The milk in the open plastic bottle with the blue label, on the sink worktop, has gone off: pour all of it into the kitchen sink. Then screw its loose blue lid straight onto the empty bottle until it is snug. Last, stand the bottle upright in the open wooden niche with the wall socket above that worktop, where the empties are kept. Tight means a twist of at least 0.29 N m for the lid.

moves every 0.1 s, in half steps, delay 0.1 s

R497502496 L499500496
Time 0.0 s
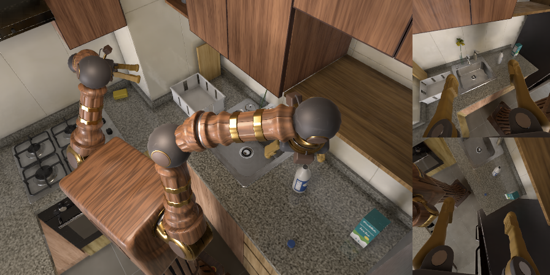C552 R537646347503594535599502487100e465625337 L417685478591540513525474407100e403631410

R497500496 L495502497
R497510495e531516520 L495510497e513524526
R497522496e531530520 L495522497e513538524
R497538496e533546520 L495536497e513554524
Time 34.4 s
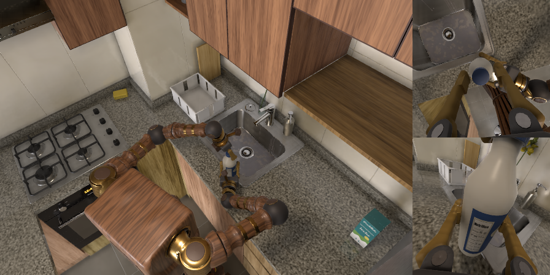C552 R501817455506512599600501494065e536758359 L502790450526596510560492420050e415763460

Re497506505 L491504494470384535500e559424459
L491502494477380525500e549452461
Re493506507 L493498493484376513500e536468468
L493502495493374506500e526482478
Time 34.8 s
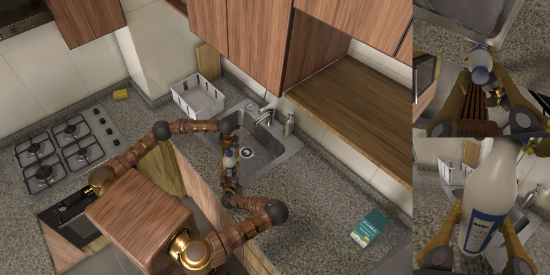C552 R501816455506512599600501494065e536758359 L501791450501600502598499480050e424750455

L495500497498372502500
L497498496500370500500
L497496495502384500492
L497498495502408500500
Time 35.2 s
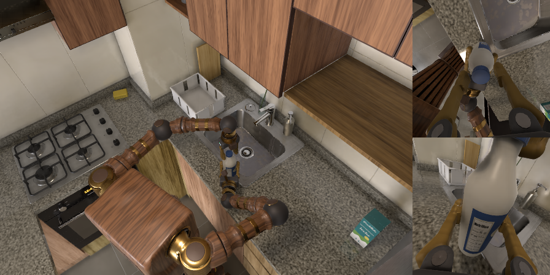C552 R501816455506512599600501494065e536759359 L500791450499600500584501554050e425747454

L495500495500440500500
L495500495500470500500
hold
L497498495500498500500
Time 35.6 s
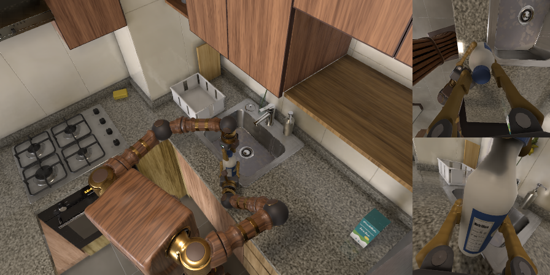C552 R501816455506512599600501494065e536759359 L500791450499600500561501579042e425747454

hold
hold
L495498497
hold
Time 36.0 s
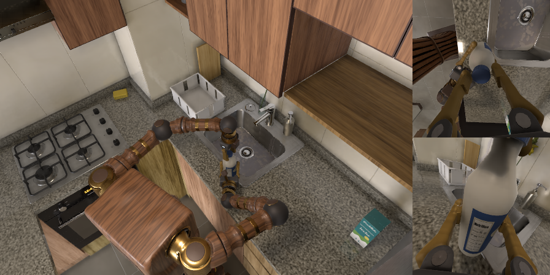C552 R501816455506512599600501494065e536759359 L501791450499600500560501580042e425747454

hold
hold
hold
L495500497
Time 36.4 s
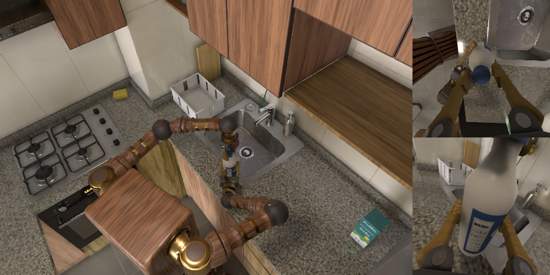C552 R501816455506512599600501494065e536759359 L500791450499600500561501580042e425747454

hold
hold
hold
L497498495500500500484
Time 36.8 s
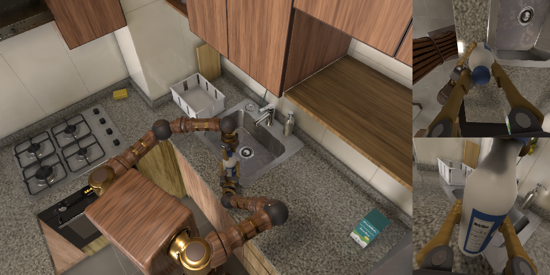C552 R501816455506512599600501494065e536759359 L500791450499600500561501580042e424747454

hold
hold
hold
L495498497500508500500
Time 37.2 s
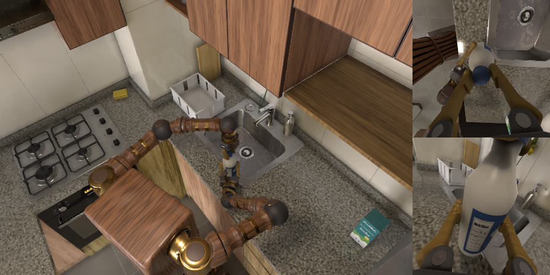C552 R501816455506512599600501494065e536759359 L500791450498600500561501580032e425747454

L495500497500546498492
L495500497500588498500
L495500495498620500500
L497500495498632500500
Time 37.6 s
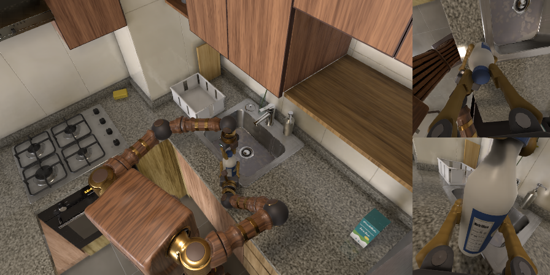C552 R501817455506513599600500494065e536759359 L500791450499600500583501556032e424747454

L497500495498636500500
L497500496498636498500e519510484
L495498497498636498500
L497500496498636498500
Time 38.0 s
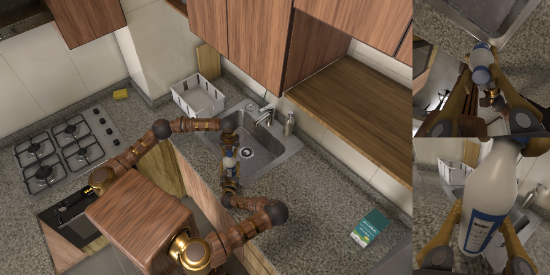C552 R501817455506513599600501494065e536759359 L500791450498600500598502479032e425746454

L497498495498636498500
L497498495498636498500
L497500495498636498500
L497500495498636498500
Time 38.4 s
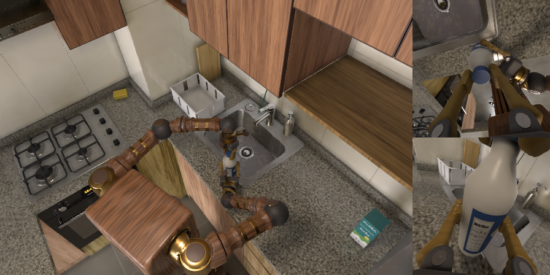C552 R501816455506513599600501494065e536759358 L500791450498600501551502414032e424746454

L497500495496636499500
L497500495496636499500
L497500495496636499500
L497500495496636501500
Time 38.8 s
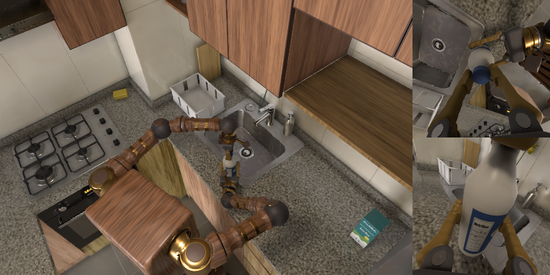C552 R501817455506513599600501494065e536759358 L500792450499600501472501404032e424746454

L497500495496636501500
L497500495496636501500
L497500495496636501500
L497500495496632501500
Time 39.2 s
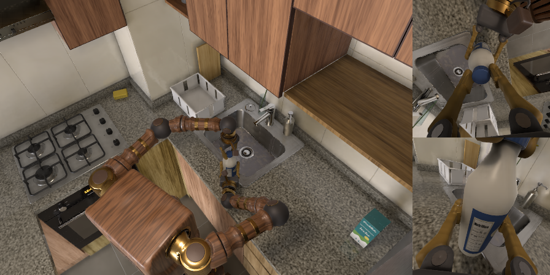C552 R501816455506513599600502494065e536759358 L500792450499600501411500455032e424745455

L497500495498612502500
L497500495498590502500e525514481
L495500495500574500500
L495500495498568500500
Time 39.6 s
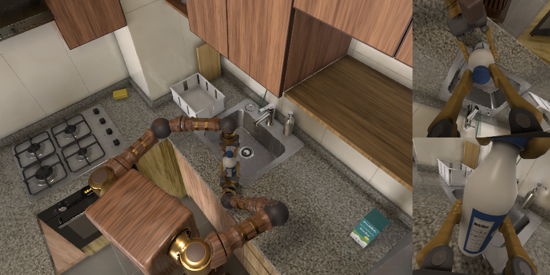C552 R501816455506512599600502494065e536759358 L501792450499600500402499519032e424745454

L495502495498566500500
L495500495500566502500
L497498495500568502500
L495498495500564500500
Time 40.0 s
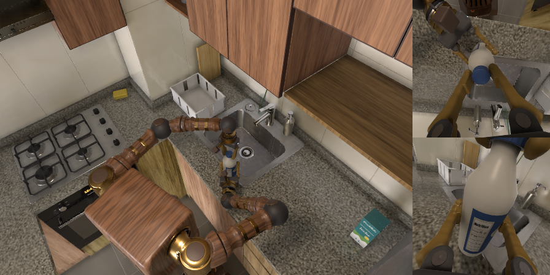C552 R501817455506512599600501493065e536759359 L500792450499600500417499556032e424746455

L495498495500544500500
L495500497500524500500
hold
hold
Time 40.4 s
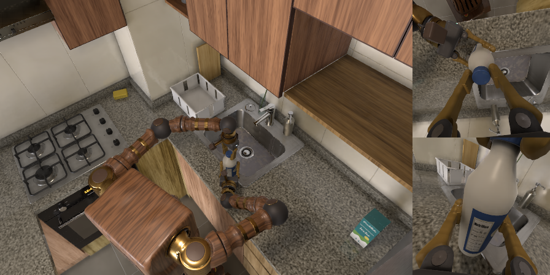C552 R501817455508513599600501492065e536759359 L500792450499600500432499574032e424745455

L497498495
L497498495500504500510
L497498495500504500506
hold
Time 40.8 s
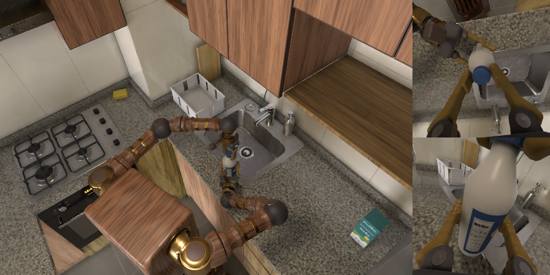C552 R500816455506512599600501493065e536759359 L501792450499600500433499574041e424745454

hold
L495496497500500500523
L495486495
L491474496502500498500
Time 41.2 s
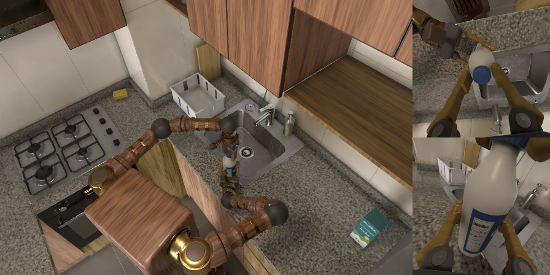C552 R501816455506512599600501494065e536759359 L501792450499600500434499575048e424745454

L476458495503500495500
R497496496 L454450495506500491500
R501486496500504500500 L421458494511500482500
R505474495500508500500 L394472493514500477500e399510563
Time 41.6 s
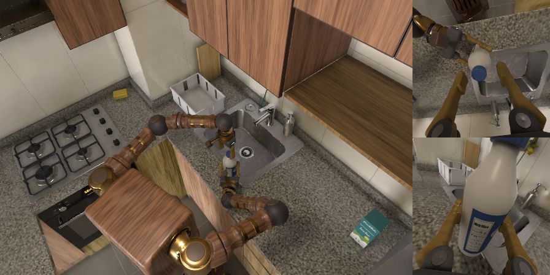C552 R501816455506512599600501494065e536759359 L496785450502600503434500575061e421742457

R517446493500516500500 L372486491517500472500e373522567
R528420488502524498500 L359492490518500470500e357526560
R543390483502534498500 L355496489520500467500e350524547
R549370480502540498500 L358494486518500470500e353520532
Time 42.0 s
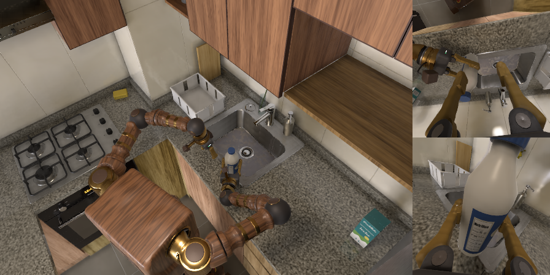C552 R505807454516512598599500483065e537754357 L475782449520597513434503575061e398743469

R553360479500544500500 L383496487516500476500e379520518
R554356477500544500500 L414496491511500483500
R556356476500544500500 L452498493506500491500
R558356476500544500500
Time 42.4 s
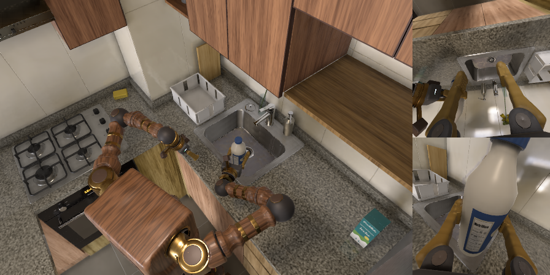C552 R514783450540512591591500459065e538739354 L456782448534591522435506576061e375745473

R556356476500546500500
R556354476502546500500
R556356472502542500500e479428486
R554358465502536498500
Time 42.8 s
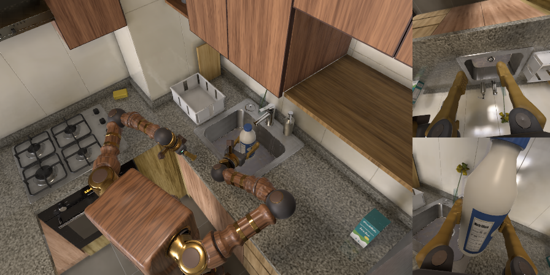C552 R525758447563512577577500437065e535724350 L454782448535591523435506576061e371746473

R558364452500526498500 L497496495
R558370441500516500500
R560374433
R561376426
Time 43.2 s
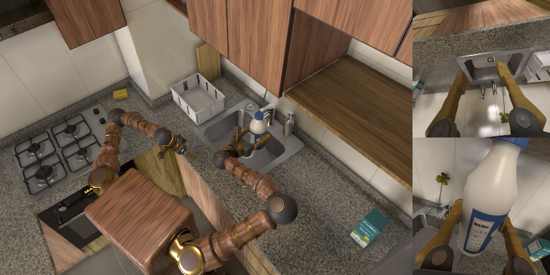C552 R535735439574512567567500426065e534712340 L454782448535591523435506576061e371745473

R560378425 L499498496
R560378425
R560378425502502500500
R560378423
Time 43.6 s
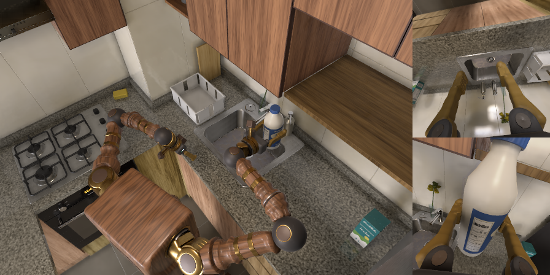C552 R546714426574512566567500426065e535709320 L454782448535591523435506576061e371745473

R560378423
R560378423
R560378423
R560378425
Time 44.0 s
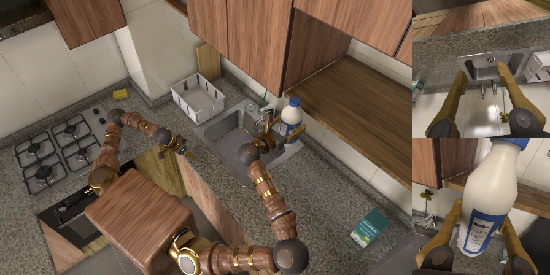C552 R557693413574512566566500425065e534709305 L454782448535591523435506576061e371745473

R559380429500500498500
R560386435
R564404454
R569426478
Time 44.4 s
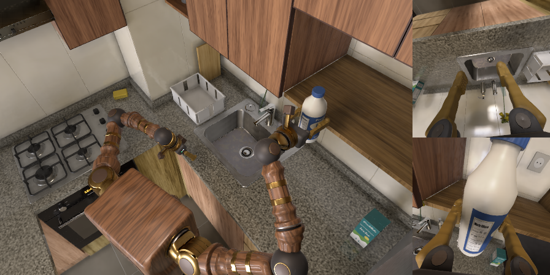C552 R569672401574512566567500425065e531707299 L454782448535591523435506575061e371745473

R574454512
R580478541
R583494559
R583502565
